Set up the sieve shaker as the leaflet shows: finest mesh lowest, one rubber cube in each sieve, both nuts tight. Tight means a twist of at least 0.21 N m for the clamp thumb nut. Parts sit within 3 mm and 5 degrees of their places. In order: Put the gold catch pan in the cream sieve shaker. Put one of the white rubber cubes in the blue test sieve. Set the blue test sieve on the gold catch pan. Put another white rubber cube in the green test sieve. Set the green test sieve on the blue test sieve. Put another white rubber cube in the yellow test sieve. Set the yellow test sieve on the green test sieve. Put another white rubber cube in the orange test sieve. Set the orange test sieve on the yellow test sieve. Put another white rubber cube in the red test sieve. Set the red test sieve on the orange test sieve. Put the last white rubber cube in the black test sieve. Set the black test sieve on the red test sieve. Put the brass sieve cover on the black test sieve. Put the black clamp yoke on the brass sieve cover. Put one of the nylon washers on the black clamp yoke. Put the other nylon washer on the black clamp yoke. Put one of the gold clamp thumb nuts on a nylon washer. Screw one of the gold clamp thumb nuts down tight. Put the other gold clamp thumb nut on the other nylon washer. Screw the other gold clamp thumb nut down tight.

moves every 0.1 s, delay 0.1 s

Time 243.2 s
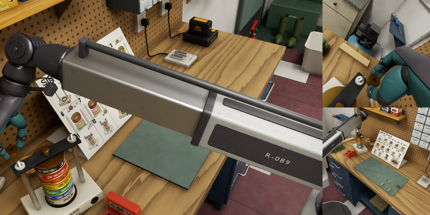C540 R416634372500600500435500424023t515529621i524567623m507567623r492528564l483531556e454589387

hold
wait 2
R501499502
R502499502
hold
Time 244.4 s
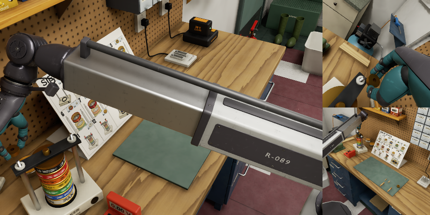C540 R417634372500600500435500424023t515529621i524567623m507567623r492528564l483531556e455589387

R504500497
R504500497
R503501497499500500500
R502503498
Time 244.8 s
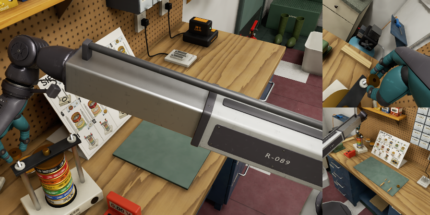C540 R418634370501600498435499424023t515529621i524567623m507567623r492528564l483531556e456590386

R502503499499500499500
R501503500
R500503501
R500503501
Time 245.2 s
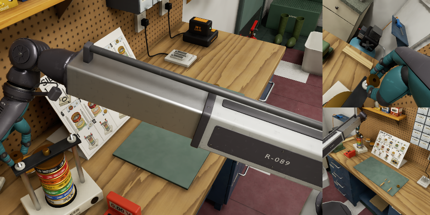C540 R419636369502600497435499424023t515529621i524567623m507567623r492528564l483531556e456591386

R501503501
R501504502
R500505502
R500505501
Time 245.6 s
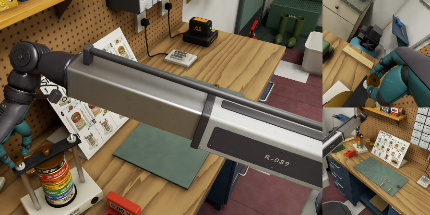C540 R419637369502600497435499424023t515529621i524567623m507567623r492528564l483531556e456592386

R501503501
R501501501
hold
hold
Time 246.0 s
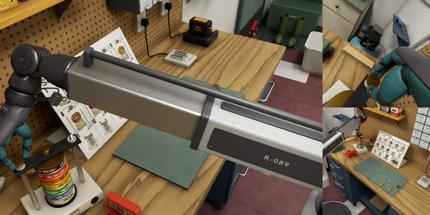C540 R419639369502600497435499424023t515529621i524567623m507567623r492528564l483531556e456594386

hold
R500500500502522501500t503511497m499494498
R499500499503544501500
R500499500503554501500
R499500501501555501500
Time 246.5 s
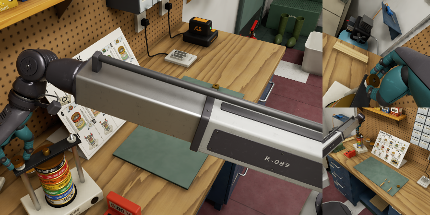C540 R419639369501600499410500455023t516529622i524566623m506566622r492528564l483531556e466594376

R499500501501555501500
R500499501501555501500t501511497i499494499m500497499
R500499501501555501500
R499500502501555500500
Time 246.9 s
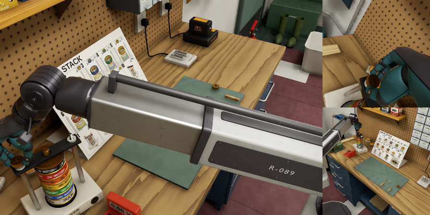C540 R419639369500600499405501532023t516528622i524566623m506566622r492528564l483531556e470594358

R499500502501556500500
R499499502501556500500
R500500502501556500500
R500500503501556499500
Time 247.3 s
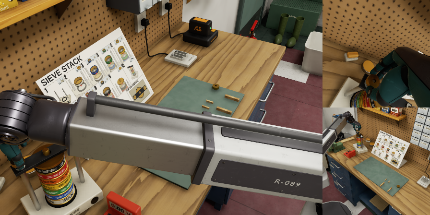C540 R418639369499600498456501590023t515528622i524566623m506566622r492528564l483531556e457594343

R500499503501555499500
R500499503501551499500t501510497i499496499m500498499
R500500503500532499500t500503499i500499500m500499500
R500500503500510498500t501500500i500501500m500501500r500500501
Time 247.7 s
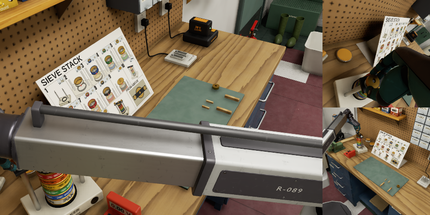C540 R418639369498600500522501598023t515528622i524565623m506566622r492528564l483531556e442593340

R501499503500497499500t501500500r500500501
R500500502500490499500t501500500i500502500m500502500r500500499
R500500502500471500500i500502500r500500499
R499500501500451500500t500499499i500504500m500504500
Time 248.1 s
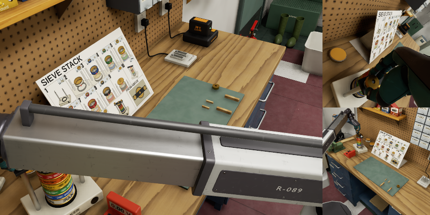C540 R419639369499600500524500597027t515525622i524567623m506567622r492528565l483531556e440593341

R501500501500440500500t500498499m500502500
R501499501500437501500
R500499500499438501500
R500499500499438501500i500501500r500500503l500500502
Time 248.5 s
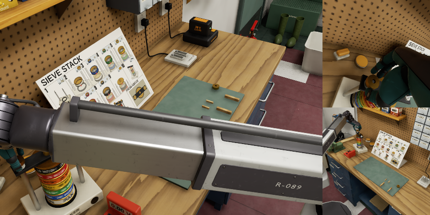C540 R418639369501600500439501580032t515523622i524570623m506570622r492528564l483531556e464594349

R500500501499438501500t500501500m500501500r499501506l500499506
R501500501499439502500l500500506
R501500501498439502500r499502509l499501507
R500499501498438501500l500501505
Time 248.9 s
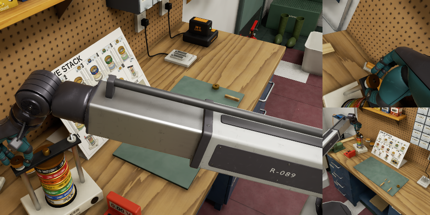C540 R418639369501600501401501514032t516524621i524571623m506570622r492529570l483530561e470594363

R500499502498438501500r500502506l500500503
R500499502498442501500i500498500l500501506
R500499502498464500500t499504501i500495500m500496501
R500499501498488500500i500495500
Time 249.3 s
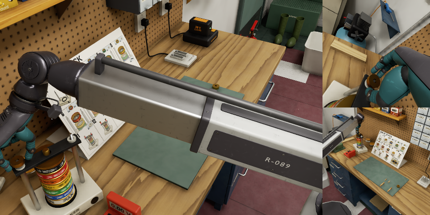C540 R418639369499600501430500428032t516524622i524570623m506571622r492531577l482532568e458594383

R501499501499503500500t500504500i500495500m500496500
R500499501499510500500t500502499i500499499m500499499
R500500501500529499500t501506498i500497499m500497498r500499498l501500500
R500500501500550499500t501511497i499495499m500496498r500499496l501499496
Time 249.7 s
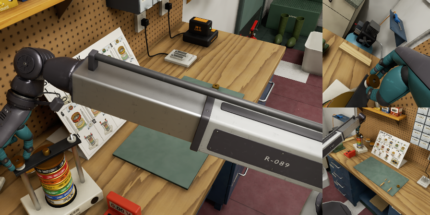C540 R418639369499600500428499430025t515527622i524566623m506567623r492532578l482532570e459594383

R500499501500560500500t502512497i499494499m500495499
R500499501500561501500i499493499m500495499r500499496l502499496
R500499501501562501500r500499496l502500496
R500499501501562500500t502511497r500499496l501500496
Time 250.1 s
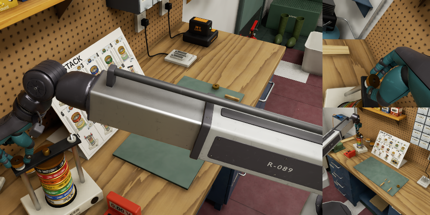C540 R419639369501600498401501512023t514528622i524566623m506566622r492530574l483531565e470594362

R500499501501562500500r500499496l501499496
R500499502502562500500m500495498r500499496l500499496
R500499502502563499500r500499496
R500499502501563499500r500499496l500500498
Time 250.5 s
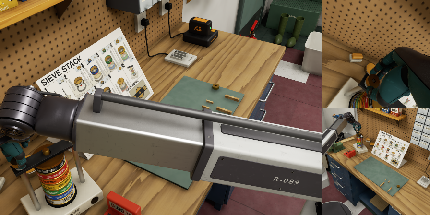C540 R419639369499600498447501585023t515528622i524566623m506565622r492529570l484530560e459594345

R500499502501562499500r500499496l500501498
R500499502501557499500t501509497i499495499m500497499r500500497
R500499502501536499500t500503499i500499500m500499500r500501500l500500501
R500499502501511499500t501500500i500501500m500501500r500501502l500500501
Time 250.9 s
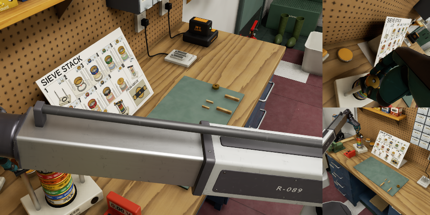C540 R418639369498600499527501596023t514527622i524565623m506565622r492528566l483531557e439593341

R500499502500498499500t501500500r500500502
R500499502500490499500t501500500i500502500m500501500l500500501
R500500502500471499500i500502500m500502500
R500500501500451500500t501498499i500504500m500504500
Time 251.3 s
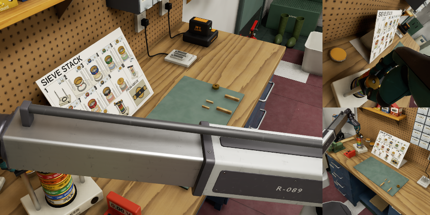C540 R418639369499600500520500598027t514525622i524567623m506566622r492529568l483531559e444594340

R501500501499440500500m500503500
R501499501500438501500
R500499500500437501500i500501500r500501503l500500503
R500499500499437501500t500501500m500501500r499502505l500500506
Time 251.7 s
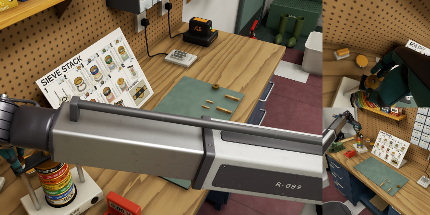C540 R418639369501600500440501580032t515523621i524570623m506569622r492529569l483531559e464594349

R500500500499438501500r499501506l500501507
R501500501499438502500i499500500m500501501r499501506l499501505
R501500501499438502500r500501503l499501504
R500499502498438501500r500501502l500501504
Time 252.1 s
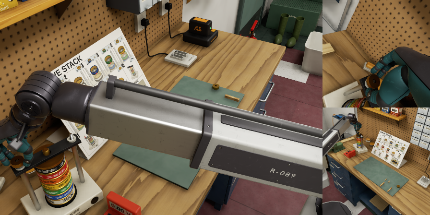C540 R419640369501600501400501503032t515524621i524571623m506571623r491530576l482531566e469594368

R500499501498438500500r500501501l500501504
R500499501498441500500t500501501i500498500m500498500r500500501l500501503
R500499502498464501500t500504501i500495500m500494500
R500499502498488500500
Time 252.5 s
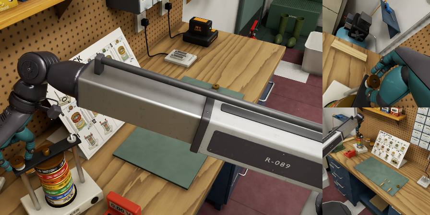C540 R418639368499600501430500428030t515524622i523570623m506570623r491531578l482532570e458594383

Rt500505500i500496500
Rt501504499i500498500m500498499
Rt501509497i500496499m500495498r500499496l501500498
Rt502512496i499494499m500493497l502499496
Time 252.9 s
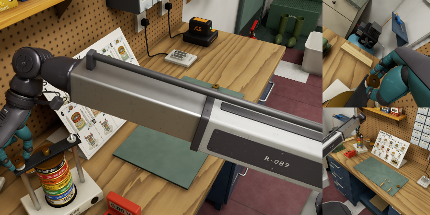C540 R419639369500600500432500426024t515528622i524566623m506566623r491531578l482532570e458594384

R500499501500504500500r500499496
R500499500500522500500t501513496i499493498m500492497r500499496l502499496
R500500500500542500500r500499496l501499496
R500499501500553500500t501512497i499495499m500494498r500499496l501499496
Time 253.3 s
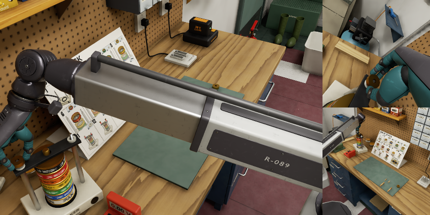C540 R418640369500600500414500450023t514528622i524565623m506565623r492530573l483531564e464594379

R500499501500555500500t502513496i499494499m500493498r500499496l501499496
R500499501501554500500r500499496l501500497
R500499501501554500500r500499496l500500497
R499499501501554501500r500499496
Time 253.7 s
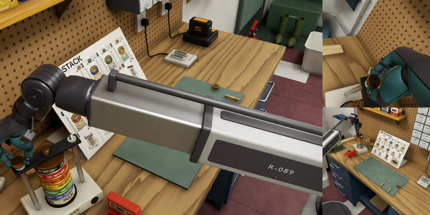C540 R418639369501600499403501525023t515528622i524566623m507566623r492528569l484530559e470594361

R500499501501554500500r500500496l500501498
R500499502501554500500
R500500502501555499500
R500499502501554499500r500500497
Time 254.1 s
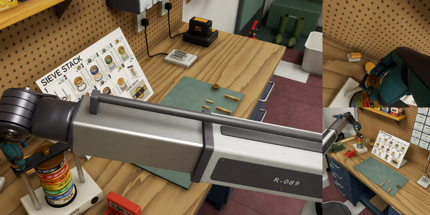C540 R418640369499600498441501581023t515528622i524565623m507565623r492528566l483531557e464594349

R500499502501554499500
R500499502501555499500
R500499501501551498500t502510497i499496499m499495498
R500499502501531498500t501503499i500499499m500498499r500500499
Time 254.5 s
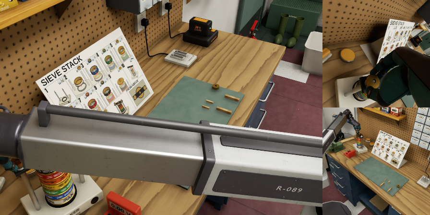C540 R418640369499600499514501599023t515527622i524565623m507565623r492528565l483531557e446594341

R500499502500510499500t500499500i500501500m500501500r500500501
R501499502500497499500
R500499501500490499500i500501500m500501500
R500500501500471500500t500500499i500501500m500501500r500500499
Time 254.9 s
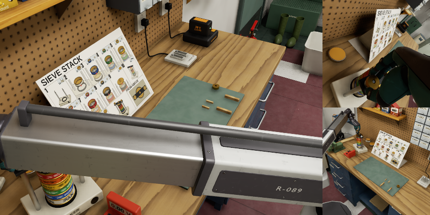C540 R418639369500600500525500597026t515525622i524566623m506566623r492528566l483531557e440594340

R500500501499451500500t500498500i500503500m500503500r500500499
R501500501499440500500t500496500i500504500m500504500
R500499501500438501500m500503500
R500499500500438502500t500499500m500502500r500500503l500500502
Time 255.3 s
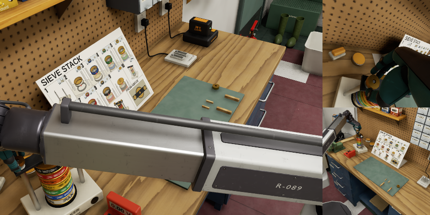C540 R418640369501600499450501586033t515522622i524570623m506570623r492528566l483531557e459594345

R501500500499438502500t500501500r500500505l499500509
R501500500499438501500t500502500i500501500r499502508l499500506
R500499501499437501500r499502506l499501509
R500499502498438501500r500501503l500501506
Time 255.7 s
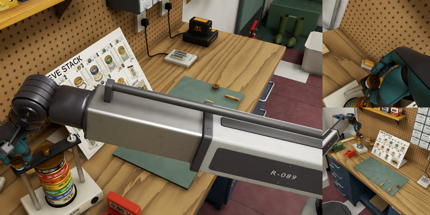C540 R418640368502600501401501515033t515523622i524571623m506571623r491530573l482531564e470594363

R500500502498438501500r500501503l500501502
R500500501498438501500r500501503l500501502
R500499501498442501500t500502500m500497500l500501503
R500499502498464501500t500505500i500497500m500494500
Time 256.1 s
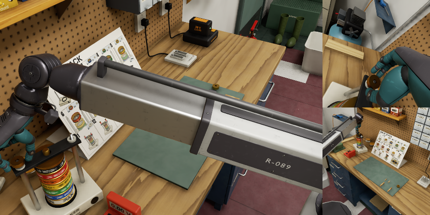C540 R418640368500600501419501442032t515524622i524571623m506571623r492531577l482532568e464594377

R500499501498489500500t500505500
R501499501498503499500t500500499
R500499501499510499500t500499500i500497501
R500500501500529500500i500497500
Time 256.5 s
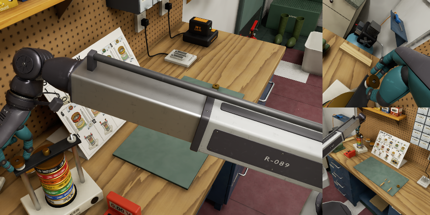C540 R418639368500600500430500429027t514525622i524568623m506566623r491531578l482532570e458594383

R500500501500549500500t501501500i500499500m500498499
R501499501500560500500t501506498i499499499m500496498r500500499
R501499501501562500500t501511497i499498499m500493498r500499496l501499497
R500499501501562500500t501512497i499496499m499492498l502499496
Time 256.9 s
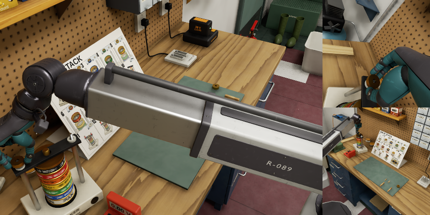C540 R418640369501600499400501491025t515526622i524567623m507566623r491531578l482532570e468594372

R500499501501561500500i499495499r500499496
R500499501502562500500m499492497r500499496l502500496
R500499501502563500500r500499496l501499496
R500499502502563500500i500495499r500499496l501499496
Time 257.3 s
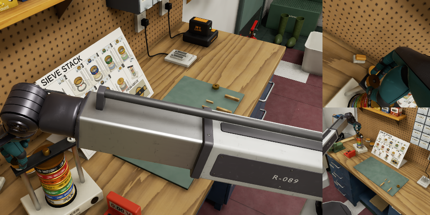C540 R418640369500600498430502571023t515527622i523566623m506565623r492530573l483531564e466594352

R500499502501562499500r500499496l500499496
R500499501501563499500t501511497r500499496
R500499501501558499500t501509498i499497500m500495499
R500499501501536498500t500503500i500499500m500498500r500500501l500500501
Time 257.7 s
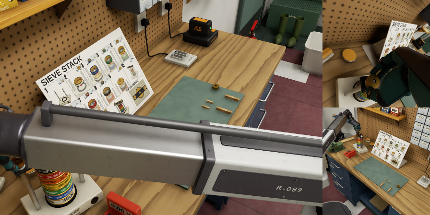C540 R418640369498600499521501598024t514527622i524566623m506565623r492528569l483530559e442594341

R500499502501511498500t501500500i500501500m500500499r500501502l500500502
R501499502500497499500t501499500m500500499
R501499501500490500500i500501500m500501500
R500500501500471500500t500500499i500502500m500501500
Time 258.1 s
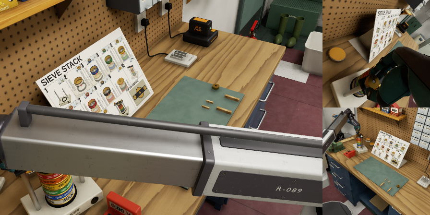C540 R419639369499600500525501597027t515525622i524567623m506566623r492529571l483530561e440594340

R499500501500451500500t500498499i500503500m500503500
R500500501500440500500i500502500
R501499501499438500500i499500500
R501499500499438501500t500500501i500499500m500502500r500500502l500500503
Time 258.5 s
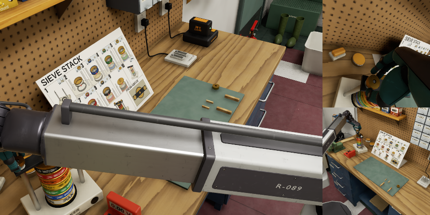C540 R418640369501600499450501586031t515523621i524569623m506569623r492529571l483530561e459594345

R500499500499438502500i500501500m500503500r500501503l500501504
R500500501499438502500m500502500l500501504
R500500501499438501500i500502500r499501503l500501503
R501500501499438501500r499501503l500500503
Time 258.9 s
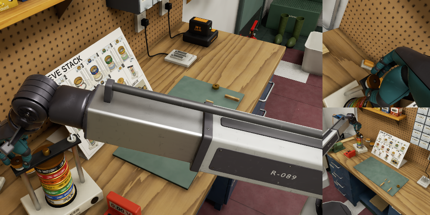C540 R418640368501600500403501526032t515523622i524570623m506571623r492530574l483531565e469594358

R500499501498438501500r499501503l500500503
R500499502498438501500
R500499502498442501500t500503500m500498500l499502504
R500499502498464500500t500506500i500497501m500495500
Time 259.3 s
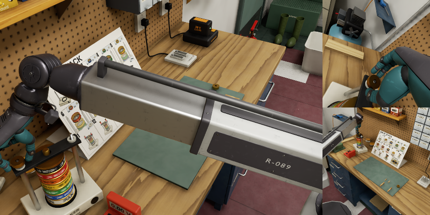C540 R419640368500600501419501441032t515524622i524571623m506571623r491531578l483531568e464594377

R500499501498489500500i500497500
Rt500501500i500495500m500496500
Rt501504498m500499499
Rt501509497i500495499m500497498r501499497l501500499
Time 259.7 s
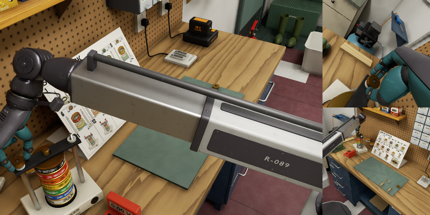C540 R418640368500600500432500427025t514526622i524566623m506566623r491532578l481532570e458594383

Rt502514496i499494499m500496498r501499496l502499496
R500499501500503500500t501512497i499495499
R500499501500521499500t501510498i499497500m500498500r500499496l502499496
R500499502500541499500t502511497i500496499m500497499r500499496l501499496
R500499502500551500500t502512497r500499496
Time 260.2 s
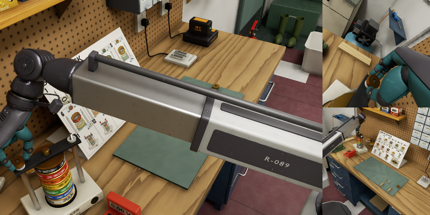C540 R418640368501600500424500436024t514527622i523565623m506566622r492531575l483531566e460594382

R500500502501554500500t502512496i499494498m500495498r500499496l501499496
R500499502501555500500r500499496l501500496
R500499501501555501500r500499496
R499499502501555501500r500499496l500500498
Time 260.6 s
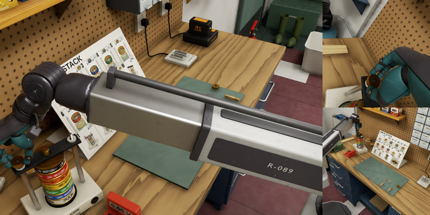C540 R418640369502600499400502505023t515528622i524566623m506566622r492529570l484530561e469594366

R500499502502554500500r500499496l500500498
R500499502502554499500
R500499502502554499500m500496499r500500497l500501499
R500499502501555500500
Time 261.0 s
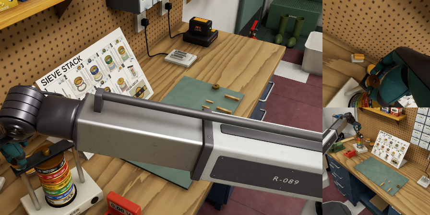C540 R418640369500600498440502580023t515528622i524566623m506566622r492528566l483530558e460594346

R500499502501555499500
R500499503501555499500t501512497r500501497
R500499502501551499500t500509498i499495499m500497499r500500498
R501499502501531499500t500503499i500499500m500499500r500500499
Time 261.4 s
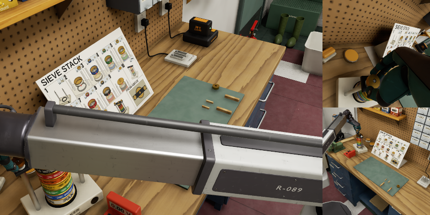C540 R418640369499600499514501599023t515527622i524565622m506566622r492529564l483531557e441594341

R501499502500509498500t501500500i500501500m500501500r500500501
R501499502500497499500t501500500r500500501
R500499502500490499500t501500500i500501500m500501500
R500499502500471500500t500500499i500502500m500502500
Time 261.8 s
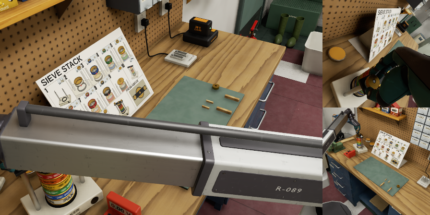C540 R418640369500600499527501596026t515525622i524566623m506567622r493529565l483531557e440594341

R500500501499451500500t500499499m500503500
R501500501499441501500m500502500
R501499501500438501500t500499500
R500499500500437501500
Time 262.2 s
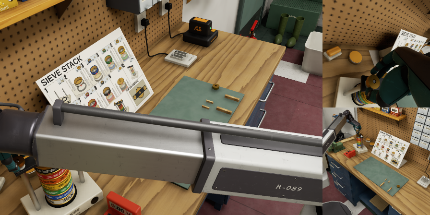C540 R418640369501600499459502591030t515524622i524568623m506569622r493529565l483531557e459594346

R500499500499438501500r500500501l500500501
R500500501498438502500i500501500m500501500r499501506l500499505
R500500501498438502500i500502500r499501506l500500504
R500499501498438502500m500501500l499501506
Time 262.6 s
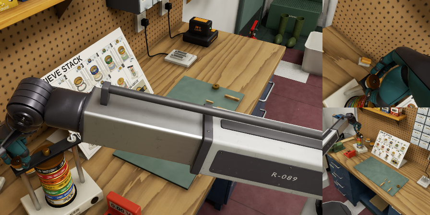C540 R418640369502600500403502525031t515523622i524569623m506570622r492529569l483531560e469594363

R500499501498438501500i500502500m500501500r500501503l500501504
R501499501498438501500r500501503l500500506
R500499502498442501500t500502500m500499500r500502506l500501507
R500499502498464501500t500505500i500497500m500496500
